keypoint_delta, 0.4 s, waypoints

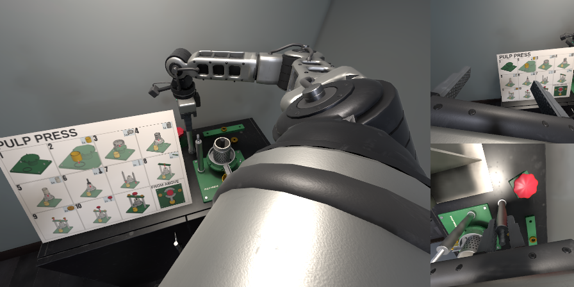R -93 404 464, -1 100 0, -29 0 96, 19. L -404 131 3, -25 39 88, 94 30 14, 110. Base. Head -57 47. Camera 554, 0 73 68, 100 0 0

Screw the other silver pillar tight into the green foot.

R594423508509500513494500489 L500500500 B500500500
